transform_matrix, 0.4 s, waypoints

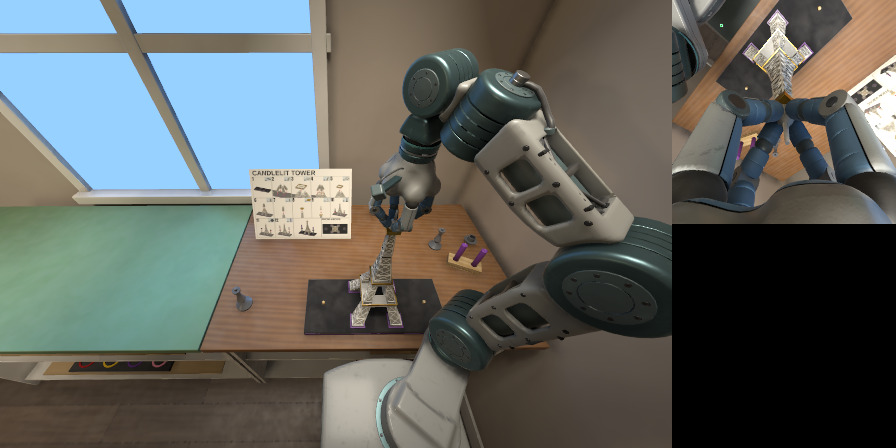R 368 35 416, 5 2 -100, 100 1 5, 11, tips 0 -14 156, 15 0 157, 0 16 157, -15 0 156. Base. Head 0 45. Camera 21 163 754, 71 0 -71, 0 -100 0
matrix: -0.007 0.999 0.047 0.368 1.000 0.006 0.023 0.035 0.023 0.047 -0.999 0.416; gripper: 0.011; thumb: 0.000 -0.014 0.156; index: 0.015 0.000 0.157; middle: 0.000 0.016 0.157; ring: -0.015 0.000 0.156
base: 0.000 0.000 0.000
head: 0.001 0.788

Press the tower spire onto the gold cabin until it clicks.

matrix: -0.007 0.999 0.047 0.368 1.000 0.006 0.023 0.035 0.022 0.047 -0.999 0.411; gripper: 0.000; thumb: 0.000 0.018 0.132; index: -0.030 0.000 0.116; middle: 0.000 -0.031 0.114; ring: 0.030 0.000 0.115
